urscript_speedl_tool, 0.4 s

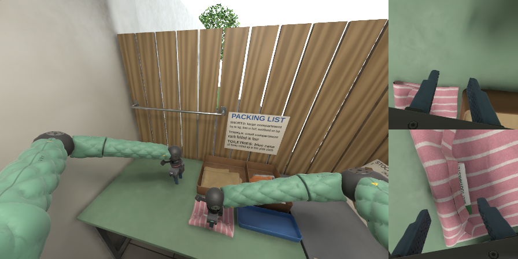R 98 739 403, 3 99 15, 25 -16 96, 66. L -101 672 595, 7 100 -4, 38 1 93, 40. Base. Camera 822, 0 46 89, 100 0 0

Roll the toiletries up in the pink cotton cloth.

speedl(in_tool([0.011, -0.008, 0.004, -0.03, -0.02, 0.00]), a=5) # right
rq_move(101) # right
speedl(in_tool([0.010, 0.005, -0.004, -0.01, 0.01, 0.01]), a=5) # left
rq_move(162) # left
set_base([0.000, 0.000, -0.002])
